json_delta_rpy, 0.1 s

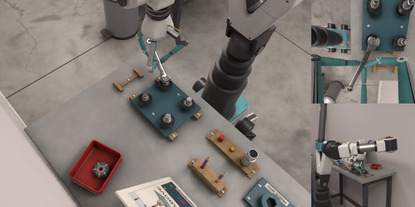R 349 -76 29, 0 6 -100, 90 -43 -3, 10, tips 0 -15 167, 6 6 166, -7 7 165. Camera 720 312 705, -36 -37 -86, -77 63 6

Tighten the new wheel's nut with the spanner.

{"arm": {"position": {"x": 1.6, "y": 0.3, "z": 0.1}, "rotation": {"roll": 0.0, "pitch": 0.0, "yaw": 1.2}, "grip": 0.00}}
